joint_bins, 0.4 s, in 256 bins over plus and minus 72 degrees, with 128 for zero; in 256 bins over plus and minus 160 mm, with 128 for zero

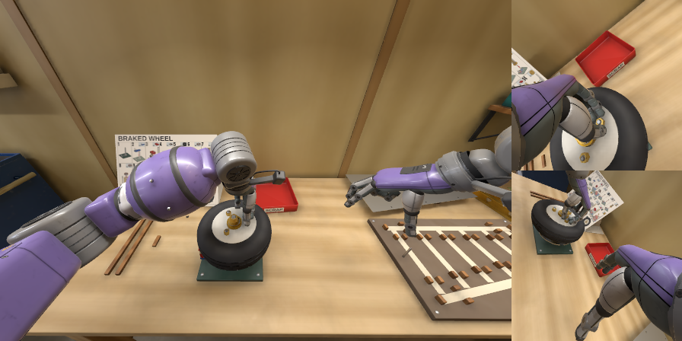R joints 48 64 -2 123 87 -87 -7, 416 -266 1070, 0 0 -100, 70 71 0, 96, tips 15 -12 123, 23 106 124, 6 106 125, -10 40 66. L joints 90 25 -65 110 52 -103 69, 470 22 996, -26 1 -97, -97 3 26, 13, tips 15 -33 124, 24 -61 126, 6 -61 125, -10 -40 66. Torso joints 455. Base. Head 0 34. Camera 164 0 1359, 83 0 -56, 0 -100 0

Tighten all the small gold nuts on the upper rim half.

128 128 128 128 128 128 128 255 128 128 128 128 128 128 128 128 128 128 128 128 128 128 128 128 128 128 128 4 128 124 128 128 134 128 128 130 128 128 128 128 128 128 128 128 128 128
